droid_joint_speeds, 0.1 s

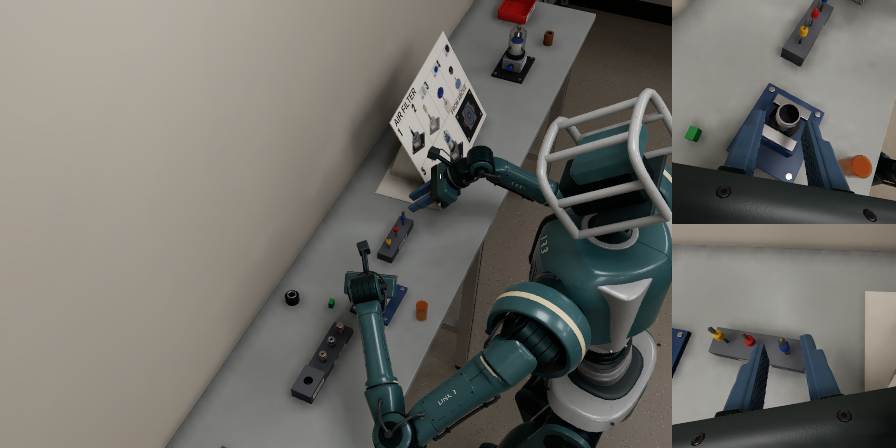R joints 25 26 -23 112 -143 74 2, 538 -136 106, 62 39 -68, 54 -84 0, 30. L joints 33 48 -36 115 -107 65 -18, 468 133 113, 34 -61 -71, -88 -48 0, 34. Torso joints 458. Base. Camera -209 1053 1549, 44 -52 -74, -79 -61 -5

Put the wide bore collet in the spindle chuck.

[0.00, 0.00, 0.00, 0.00, 0.00, 0.00, 0.00, 0.73, -0.57, 0.60, 0.40, 0.37, -0.39, -0.40, 0.82, 0.69, 0.000, 0.000, 0.000, 0.00]
